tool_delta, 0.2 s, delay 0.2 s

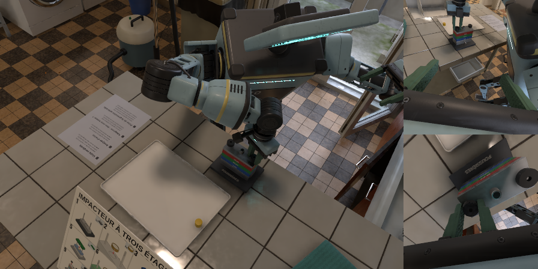R 225 822 567, -1 100 -1, -54 1 84, 25. L 608 664 744, -87 45 -19, -20 3 98, 110. Base. Camera 950, 5 78 62, 100 -6 0

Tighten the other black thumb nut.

R500501500500500503513 L500500500 B500500500
